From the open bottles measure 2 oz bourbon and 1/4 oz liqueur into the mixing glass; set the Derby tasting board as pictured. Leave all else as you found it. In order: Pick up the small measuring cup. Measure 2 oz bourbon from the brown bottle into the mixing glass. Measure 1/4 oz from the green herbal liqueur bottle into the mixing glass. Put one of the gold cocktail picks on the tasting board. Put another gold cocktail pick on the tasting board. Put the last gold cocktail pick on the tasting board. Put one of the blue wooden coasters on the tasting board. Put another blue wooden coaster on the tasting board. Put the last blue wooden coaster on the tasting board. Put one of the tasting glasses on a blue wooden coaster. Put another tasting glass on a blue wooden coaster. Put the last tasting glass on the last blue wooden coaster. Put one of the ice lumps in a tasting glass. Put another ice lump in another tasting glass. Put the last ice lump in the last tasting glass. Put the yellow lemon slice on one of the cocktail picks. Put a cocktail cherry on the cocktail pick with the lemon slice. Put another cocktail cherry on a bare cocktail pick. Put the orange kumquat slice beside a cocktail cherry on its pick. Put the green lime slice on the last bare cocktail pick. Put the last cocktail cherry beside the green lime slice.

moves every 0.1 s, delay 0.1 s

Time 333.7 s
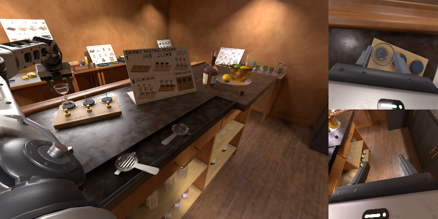C530 R635535269554553565577500436076e612522163 L382564410471586541582500557056e413520317 E548530

hold
hold
hold
L500501500
L500502500
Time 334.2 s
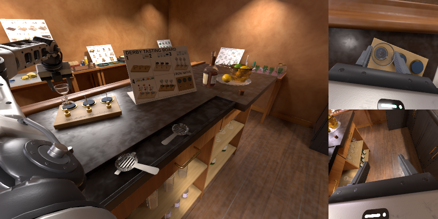C530 R635535269554553565577500436076e612522163 L382564410471587541582500557056e413520317 E548530

L501504500
L501505500
L500504500
L500504500
L500503500
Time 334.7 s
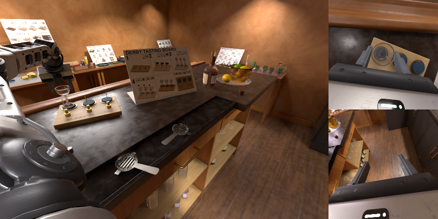C530 R635535269554553565577500436076e612522163 L382566410471587541582500557056e413520317 E548530

hold
L500500500
hold
hold
L500500500500500500512
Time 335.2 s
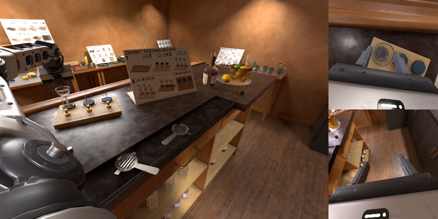C530 R635535269554553565577500436076e612522163 L382567410471587541582500557056e413521317 E548530

hold
hold
hold
L500495500
L500486500
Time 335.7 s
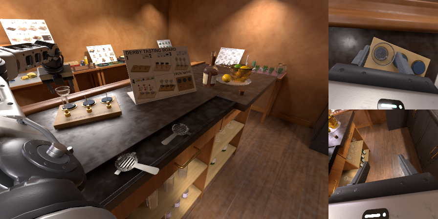C530 R635535269554553565577500436076e612522163 L382567411471587541582500557068e413521317 E548530

L508481497500501500500
L522481492500502500500e493488487
L536485488500504500500
L545492484500506500500
L550497482500506500500
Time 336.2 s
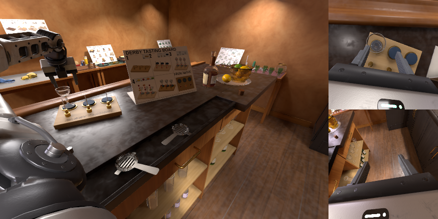C530 R635535269554553565577500436076e612522163 L393558407473586542584500554068e411516313 E548530

L551498482500506499500
L551498482500507499500
L552498482499507499500
L552498482499506500500
L552498482500506500500e501497499
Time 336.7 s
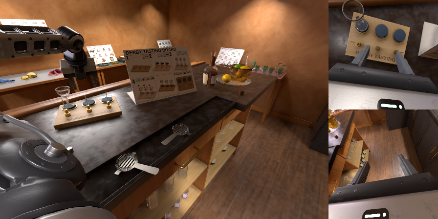C530 R635535269554553565577500436076e612522163 L421557397478586545590500543068e409508305 E548530

L551498482500507499500
L551498483499507499500
L551499483499506500500
L551499483500506500500
L551498482500507499500
